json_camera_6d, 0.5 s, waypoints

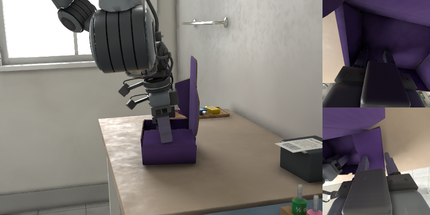R 13 67 1035, 17 93 34, 3 34 -94, 49. L 4 108 1233, 9 97 21, 1 21 -98, 46. Base. Camera 1182, -3 -98 -21
{"right": {"position": [0.013, 0.067, 1.035], "rotation": [0.986, -0.167, -0.029, 0.030, 0.340, -0.940], "gripper": 0.049}, "left": {"position": [0.004, 0.108, 1.233], "rotation": [0.996, -0.088, -0.011, 0.008, 0.212, -0.977], "gripper": 0.046}, "base": [0.000, 0.000, 0.000]}

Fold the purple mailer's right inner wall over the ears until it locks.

{"right": {"position": [0.014, 0.075, 1.034], "rotation": [0.985, -0.168, -0.029, 0.070, 0.557, -0.827], "gripper": 0.050}, "left": {"position": [0.005, 0.120, 1.234], "rotation": [0.994, -0.104, -0.014, 0.008, 0.210, -0.978], "gripper": 0.046}, "base": [0.000, 0.000, 0.000]}
